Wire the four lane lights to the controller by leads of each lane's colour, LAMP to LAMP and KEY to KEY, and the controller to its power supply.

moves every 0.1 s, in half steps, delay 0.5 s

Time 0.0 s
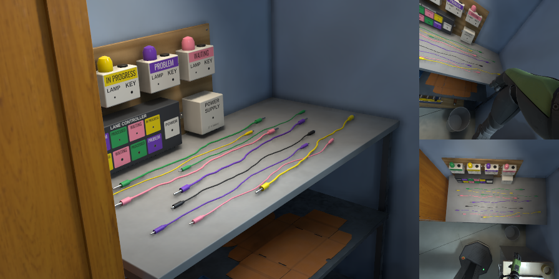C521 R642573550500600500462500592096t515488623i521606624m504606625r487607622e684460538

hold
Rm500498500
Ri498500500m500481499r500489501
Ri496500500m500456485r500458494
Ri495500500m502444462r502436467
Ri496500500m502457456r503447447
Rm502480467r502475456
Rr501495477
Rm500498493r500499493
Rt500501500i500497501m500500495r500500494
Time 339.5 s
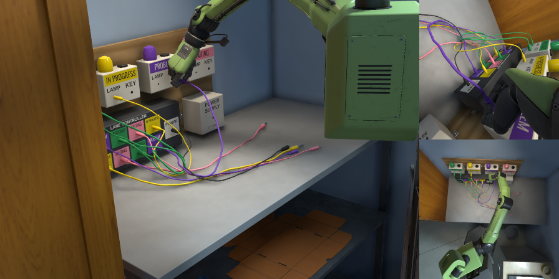C521 R472602648480583552438531427003t518533606i518559608m506545562r489543555e545519604

R491500511506500495500t499508496i502490494
R486500512506500495500i502489494
R483500511506502495500t500511494i503486492
R488500510505500496500t500514493i503484491
Rt501516491i504482489
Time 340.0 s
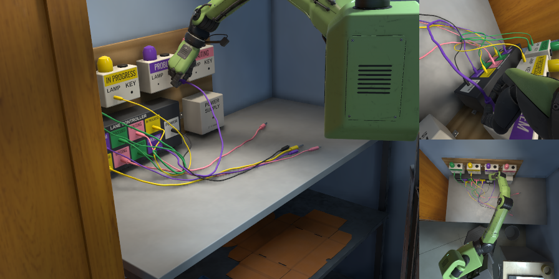C521 R472602648480583552438531427003t518533606i518559608m506545562r489543555e545519604

Rt501519489i505480487
Rt501521488i504479485
Rt501523486i505477483
hold
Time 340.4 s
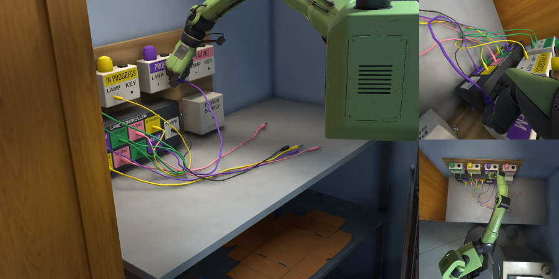C521 R470602650483581555439536429003t518534606i518559608m506545563r490543556e540521602

hold
R494500505504500502500
R492500506507498505500
R492500506507496505500
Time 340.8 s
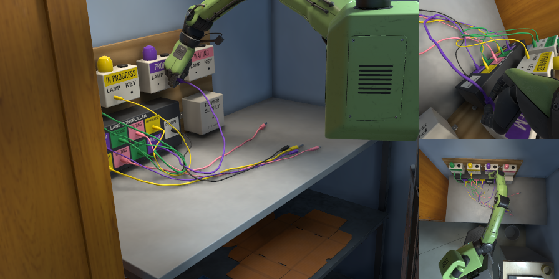C521 R469602650483581556440537429003t518534606i518558608m506545563r490543556e539521602

R492500509507496505500
R491498511509496505500
R489498509509496505500
R491498508508498506500
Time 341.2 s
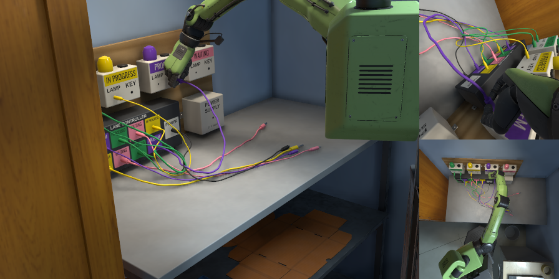C521 R469602650483581557440537429002t518534606i519558608m506545563r490543556e539521602

R492498506507498505500
R492498509507498502500
R489498512507498499500
R486498514506500498500
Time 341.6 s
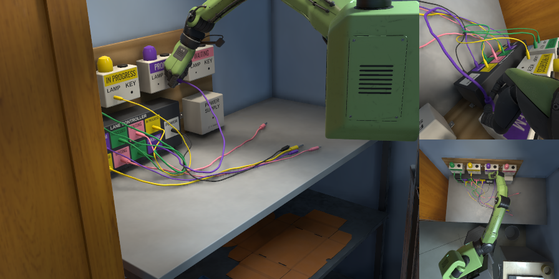C521 R468602651479577560441538429002t519534606i519558608m506545563r490543556e541520602

R483498514506500498500
R484498516504502499500t502524484
R484498516
hold
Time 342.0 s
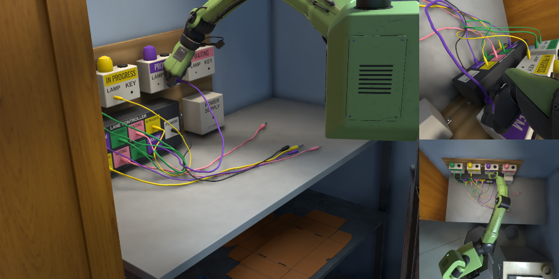C521 R467602652476574563441540430003t519534607i519558608m506545563r490543556e541520603

hold
R495498509497504503500t501513493i502487493r500500501
R500500503494504505500t499500500i500499500r500500501
R501500502t500498500i500501500r500500499
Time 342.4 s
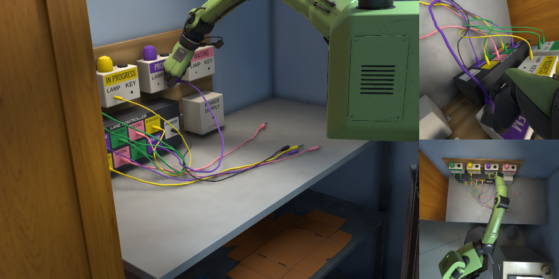C521 R467602652475572565443543430003t519534606i519558608m506545563r490543555e539521602

R500496497496502501500t500497501i500503500r500500499
R500478484491498502500t500496500i500504500
R503458469487494506500t499493500i499508499m500499503r500499502
R505448462485492507500m500500506r500498506
R504450465487492506500t499498500i499504500m500500506r500497507
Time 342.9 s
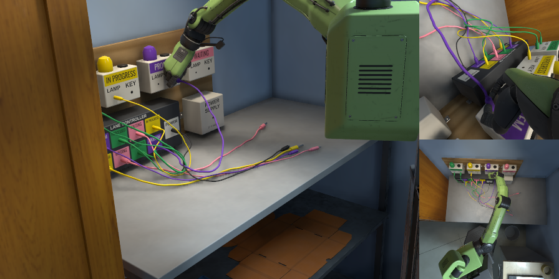C521 R467601652474573563441540430003t519533607i519558608m506545563r490543556e541520603

R503470479491494502500m500500506r500498507
R499490490m500499505r500500505
R499500498m500499504r500500504
Rt499500500m500500503
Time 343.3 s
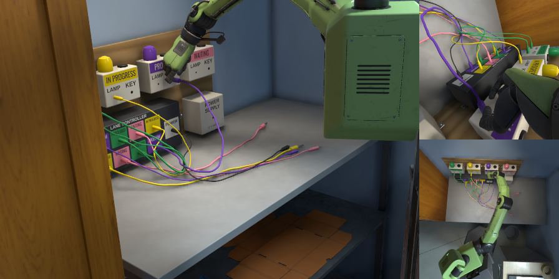C521 R467596648470576557442533426012t519527607i518565608m506544564r490542556e545517603

R503498500500502503500t500504500i500496500
R511496504499506514500t500505500i500495500
R518492509496512527500i500495500
R523492509497516537500i501495500
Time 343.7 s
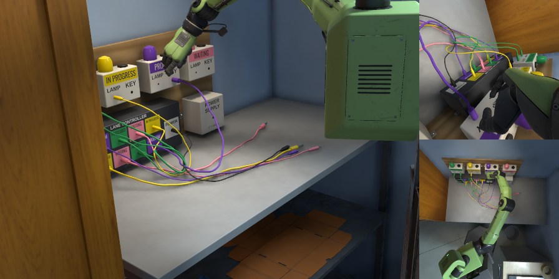C521 R467591644467579552444529422013t518527607i518567608m506544572r490540564e549514603

R522492508499518543500t500502500
R515494506505522543500
R510496502511526538500t500503500
R507496499516528531500t500500499i500498499
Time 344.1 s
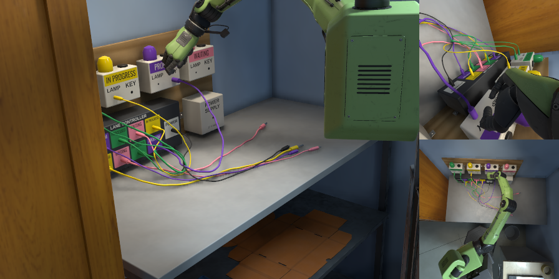C521 R468590644463577553440524424008t518530607i518563608m506544574r490540566e552514605

R509494498518530524500t501505496i501493496m500500498r500501498
R516492497518534521500t500500499i500498499m500499500r500501500
R524488498514536520500t501505498i501495498m500500498r500500499
R533484501510540521500t499499502i499504502m500500501r500500501
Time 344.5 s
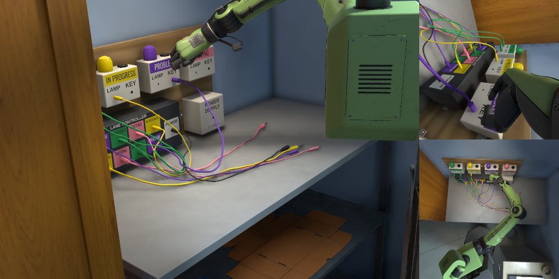C521 R472588646452565558427506432004t518532607i519559608m506544574r490540566e571521612

R539480503505544522500
R546478505499548524500r500500501
R552476506492550528500
R555476506489550530500
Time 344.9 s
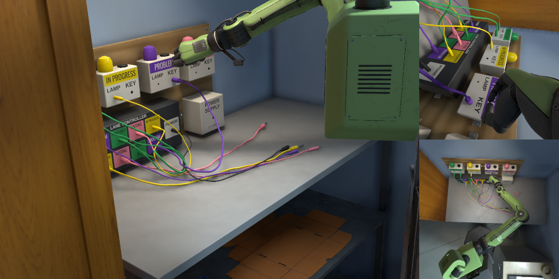C521 R475586647457546577412497453000t518536605i519555606m507543573r490541565e582531615

R552476506486546530500
R548478507488540529500e506520500
R540480508489536527500e497486500
R532482504494528524500e496480501
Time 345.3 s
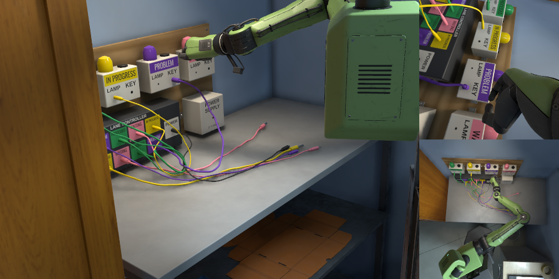C521 R483582648474540588404484479001t517535606i518558607m507544574r490540566e588541617

R525488502494522518500e500496500
R515494503e502508499
R507498502500504503500e500498500
Re498496501
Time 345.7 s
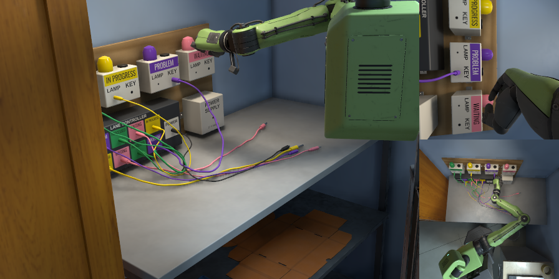C521 R495578649496546589410461517001t517535606i518559608m507544574r490540566e591550617

hold
R499498498
hold
B500500495
